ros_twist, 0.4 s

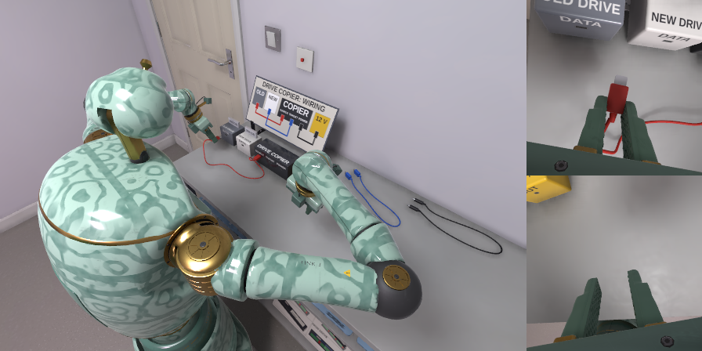R 436 -192 139, 19 22 -96, 1 -97 -22, 30. L 488 345 90, 34 -20 -92, -13 -98 16, 17. Base. Camera -1 -527 779, 48 55 -68, 72 -69 -5

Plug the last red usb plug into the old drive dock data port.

right_twist: {linear: {x: 0.000, y: 0.000, z: 0.000}, angular: {x: 0.00, y: 0.00, z: 0.00}}
right_gripper: {position: 0.030}
left_twist: {linear: {x: 0.079, y: 0.052, z: -0.082}, angular: {x: 0.32, y: -0.04, z: 0.30}}
left_gripper: {position: 0.000}
cmd_vel: {linear: {x: 0.000, y: 0.000}, angular: {z: 0.000}}
